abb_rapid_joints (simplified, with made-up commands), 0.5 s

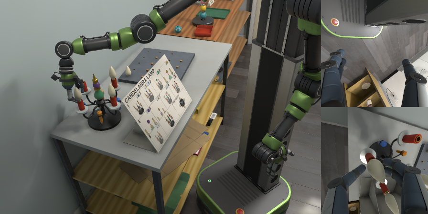R joints 19 56 35 23 -81 112, 723 -437 1014, -18 -20 -96, -65 -71 27, 40, tips 0 -29 145, 12 28 147, -12 29 147. L joints 1 -26 71 -1 -109 -1, 20 222 665, -39 0 -92, -92 0 39, 126, tips 0 75 145, 12 -74 147, -12 -74 147. Torso joints 721. Base. Camera 943 753 1810, -38 -69 -62, -84 53 -7
T_ROB_R: MoveAbsJ [19.2,55.5,35.4,22.6,-81.3,112.1], v10, fine, tool0;
T_ROB_R: g_MoveTo 40.2;
T_ROB_R: Set_thumb [0.0,-28.9,144.8];
T_ROB_R: Set_index [11.5,28.2,146.8];
T_ROB_R: Set_middle [-11.5,28.7,147.1];
T_ROB_L: MoveAbsJ [1.0,-25.5,71.2,-0.9,-108.7,-0.8], v10, fine, tool0;
T_ROB_L: g_MoveTo 126.1;
T_ROB_L: Set_thumb [0.0,75.2,145.4];
T_ROB_L: Set_index [11.5,-74.1,146.5];
T_ROB_L: Set_middle [-11.5,-74.1,146.5];
Set_torso [721.4];
Set_base [0.0,0.0,0.0];

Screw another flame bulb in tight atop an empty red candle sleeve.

T_ROB_R: MoveAbsJ [19.1,59.6,27.5,16.6,-105.8,43.0], v80, fine, tool0;
T_ROB_R: g_MoveTo 40.7;
T_ROB_R: Set_thumb [0.0,-29.2,145.3];
T_ROB_R: Set_index [11.5,28.7,146.8];
T_ROB_R: Set_middle [-11.5,29.4,147.1];
Set_base [0.1,0.1,0.0];
